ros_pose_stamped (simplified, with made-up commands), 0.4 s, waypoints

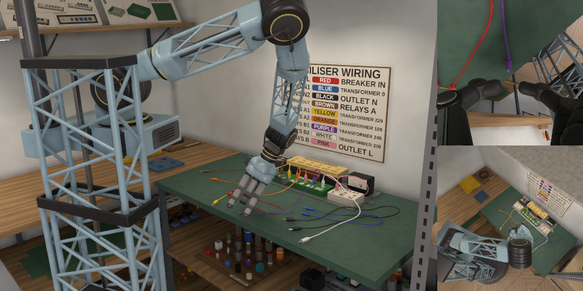R 350 -250 897, -19 44 -88, -97 -20 11, 26, tips 0 -25 157, 30 124 157, 0 24 160, -30 123 159. Camera -857 -791 1505, 85 45 -29, 45 -89 -5
pose: {position: {x: 0.3503, y: -0.2500, z: 0.8972}, orientation: {x: -0.743, y: 0.622, z: 0.221, w: 0.112}}
gripper: {position: 0.0258}
thumb: {thumb_x: 0.0000, thumb_y: -0.0255, thumb_z: 0.1575}
index: {index_x: 0.0303, index_y: 0.1245, index_z: 0.1568}
middle: {middle_x: 0.0000, middle_y: 0.0236, middle_z: 0.1601}
ring: {ring_x: -0.0303, ring_y: 0.1227, ring_z: 0.1588}

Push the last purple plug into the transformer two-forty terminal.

pose: {position: {x: 0.3482, y: -0.2502, z: 0.8947}, orientation: {x: -0.742, y: 0.622, z: 0.223, w: 0.112}}
gripper: {position: 0.0261}
thumb: {thumb_x: 0.0000, thumb_y: -0.0254, thumb_z: 0.1576}
index: {index_x: 0.0303, index_y: 0.1243, index_z: 0.1564}
middle: {middle_x: 0.0000, middle_y: 0.0237, middle_z: 0.1603}
ring: {ring_x: -0.0303, ring_y: 0.1250, ring_z: 0.1571}
